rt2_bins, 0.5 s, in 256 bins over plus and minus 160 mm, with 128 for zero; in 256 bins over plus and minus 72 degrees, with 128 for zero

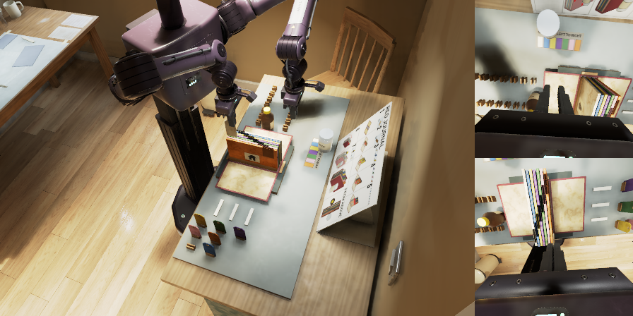R 280 -14 267, 1 -1 -100, 38 -93 1, 1. L 379 200 198, 0 0 -100, 37 -93 0, 14. Base. Camera 961 -565 1185, -48 39 -79, 72 69 -10

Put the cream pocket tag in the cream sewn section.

0 115 165 108 128 128 127 255 128 128 128 128 128 128 223 128 128 128
